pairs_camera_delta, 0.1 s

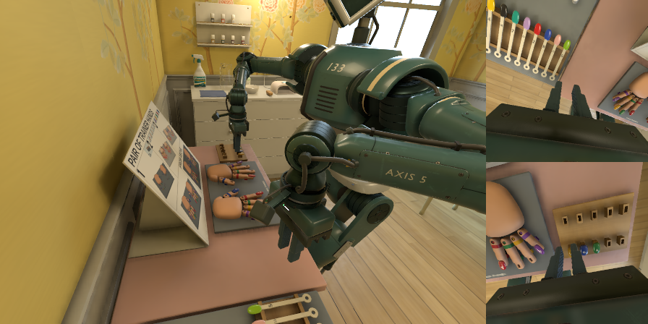R -27 -60 956, -4 86 51, -25 -50 83, 16. L 84 158 422, -5 86 51, -43 -47 77, 21. Base. Camera 488, 4 -86 -50

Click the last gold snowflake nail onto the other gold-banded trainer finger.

R: position x=-2 y=+4 z=+8 rotation rx=+0.0 ry=+1.7 rz=+1.5 | L: position x=+0 y=+1 z=-1 | base forward=+0 left=+0 turn_left=+0.0
